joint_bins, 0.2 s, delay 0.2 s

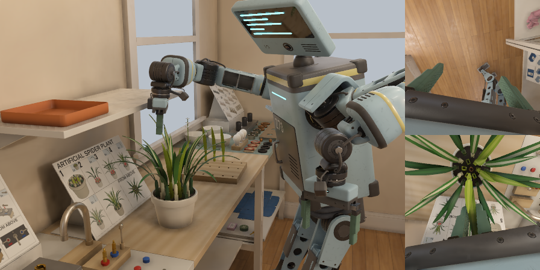R joints 115 14 -93 74 -82 93 -115, 532 -53 351, 9 -2 -100, 9 100 -1, 15. L joints 55 133 -72 136 97 -57 45, 137 524 227, -1 2 -100, 63 -78 -2, 110. Torso joints 505. Base. Camera 517 1375 686, -9 -97 -24, -99 10 -2

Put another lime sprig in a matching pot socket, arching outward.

124 125 127 124 125 124 116 20 128 128 128 128 128 128 128 255 128 128 128 128
